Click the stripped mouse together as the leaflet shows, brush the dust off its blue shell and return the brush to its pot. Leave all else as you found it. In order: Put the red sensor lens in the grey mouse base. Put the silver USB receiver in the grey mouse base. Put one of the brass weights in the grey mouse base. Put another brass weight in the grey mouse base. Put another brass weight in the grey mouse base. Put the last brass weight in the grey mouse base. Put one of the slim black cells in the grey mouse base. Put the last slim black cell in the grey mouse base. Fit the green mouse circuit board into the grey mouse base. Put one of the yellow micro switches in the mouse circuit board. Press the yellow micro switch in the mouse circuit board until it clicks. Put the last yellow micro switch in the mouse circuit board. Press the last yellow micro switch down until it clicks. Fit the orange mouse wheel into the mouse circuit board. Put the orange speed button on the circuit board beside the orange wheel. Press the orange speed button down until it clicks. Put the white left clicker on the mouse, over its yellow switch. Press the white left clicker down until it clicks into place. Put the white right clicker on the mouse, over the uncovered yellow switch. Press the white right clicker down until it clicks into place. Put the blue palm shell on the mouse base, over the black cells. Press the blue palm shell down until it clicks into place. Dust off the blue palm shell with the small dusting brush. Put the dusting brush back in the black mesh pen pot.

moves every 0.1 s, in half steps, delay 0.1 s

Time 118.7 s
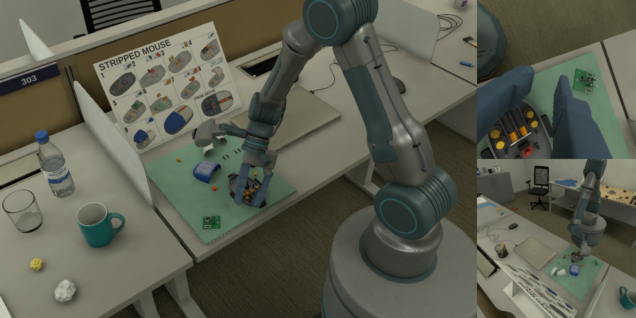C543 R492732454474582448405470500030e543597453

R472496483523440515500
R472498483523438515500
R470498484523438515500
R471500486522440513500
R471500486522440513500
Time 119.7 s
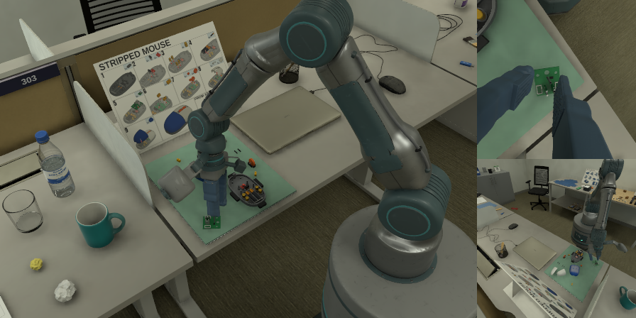C543 R476732447500597474472475407030e531597436

R482502492512464508500
R489500494509476505500
R497498497503490503500
R500498500501498502500
hold
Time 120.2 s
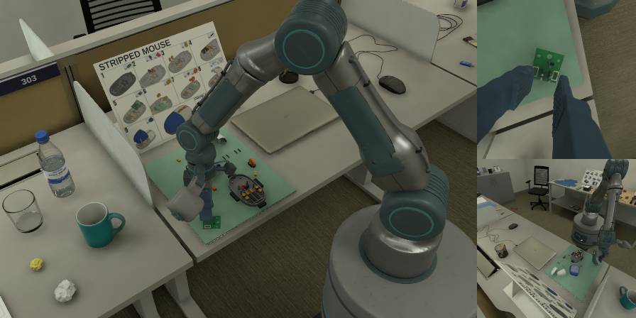C543 R471734445501599484502484401030e529597432

hold
R504496499
hold
R502502499500500500496
R502514499
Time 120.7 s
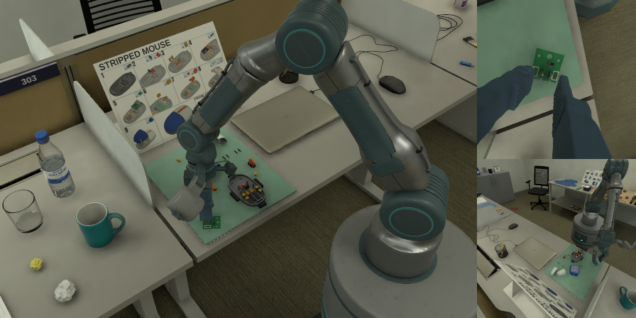C543 R471734445500599484502484401030e529597432

R502524499
R502528499
R503522501
R503516501
R503508501
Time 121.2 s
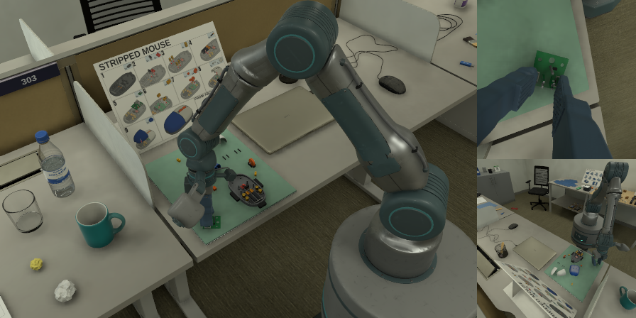C543 R471740445500599484502484401026e525600433

R503502501
R501498504
hold
R503498501501500502484
hold
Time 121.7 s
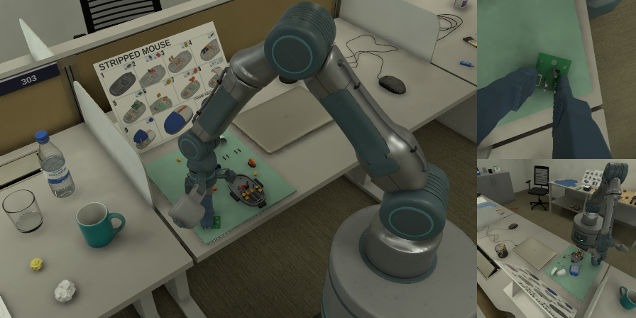C543 R471741445500599484502484401026e524601434

R502496499
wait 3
R502498499500500500495
R502498499500500500504
hold
hold
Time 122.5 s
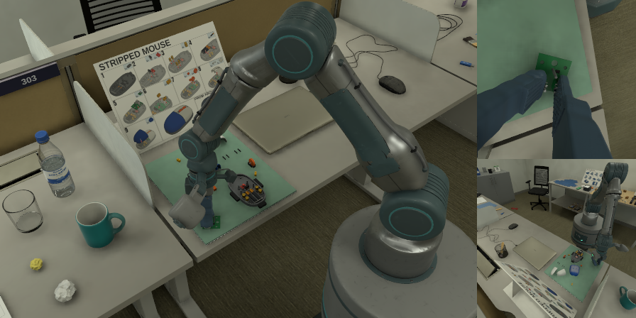C543 R471741445500599484502484401015e524601434

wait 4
R504496500
hold
hold
R503498501
hold
hold
R502492499
R503488501
